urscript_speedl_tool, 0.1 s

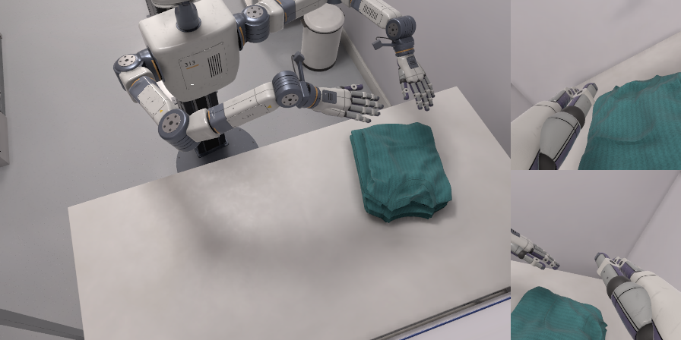R 215 951 689, 33 92 20, 94 -31 -14, 30, tips 55 104 74, 27 144 97, 5 154 102, -18 145 97, -40 123 85. L 457 1116 857, -5 96 -27, -44 22 87, 30, tips 56 -104 75, 26 -143 96, 4 -153 102, -18 -145 98, -40 -123 85. Base. Camera 1333, -3 89 46, 100 4 0

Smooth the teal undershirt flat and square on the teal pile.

speedl(in_tool([0.000, 0.000, 0.000, 0.00, 0.00, 0.00]), a=5) # right
rq_move(178) # right
set_thumb([0.000, 0.000, 0.000]) # right
set_index([0.000, 0.000, 0.000]) # right
set_middle([0.000, 0.000, 0.000]) # right
set_ring([0.000, 0.000, 0.000]) # right
set_little([0.000, 0.000, 0.000]) # right
speedl(in_tool([0.089, 0.023, 0.141, 0.13, -0.18, 0.14]), a=5) # left
rq_move(175) # left
set_thumb([0.000, 0.000, 0.000]) # left
set_index([0.000, 0.000, 0.000]) # left
set_middle([0.000, 0.000, 0.000]) # left
set_ring([0.000, 0.000, 0.000]) # left
set_little([0.000, 0.000, 0.000]) # left
set_base([0.000, 0.000, 0.00])
